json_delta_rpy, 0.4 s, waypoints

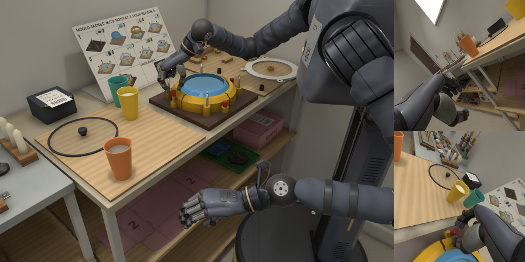R 531 -116 895, 0 0 -100, 98 21 0, 23, tips 15 28 124, 23 66 125, 6 66 125, -10 40 66, -21 39 60. L 374 354 781, 50 7 -87, -86 -11 -50, 44, tips 15 -18 124, 21 -76 125, 4 -77 125, -12 -77 121, -27 -78 109. Base. Camera 291 866 1396, 13 -82 -56, -99 -15 -1

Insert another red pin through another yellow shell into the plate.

{"right": {"position": {"x": -2.4, "y": 0.7, "z": 17.8}, "rotation": {"roll": 0.0, "pitch": -0.1, "yaw": 0.0}, "grip": 0.11, "thumb": {"thumb_x": 0.1, "thumb_y": 6.8, "thumb_z": 0.8}, "index": {"index_x": 0.0, "index_y": -8.0, "index_z": 0.1}, "middle": {"middle_x": 0.0, "middle_y": -8.2, "middle_z": 0.9}, "little": {"little_x": -0.7, "little_y": 0.1, "little_z": -0.4}}, "left": {"position": {"x": 0.0, "y": 0.1, "z": 0.0}, "grip": 0.46, "thumb": {"thumb_x": 0.1, "thumb_y": 0.2, "thumb_z": 0.0}, "index": {"index_x": 0.0, "index_y": -0.1, "index_z": 0.0}, "middle": {"middle_x": 0.0, "middle_y": -0.1, "middle_z": 0.0}, "ring": {"ring_x": 0.0, "ring_y": -0.1, "ring_z": 0.0}, "little": {"little_x": 0.0, "little_y": -0.1, "little_z": -0.1}}, "base": {"forward": 0.1, "left": 0.0, "turn_left": 0.0}}
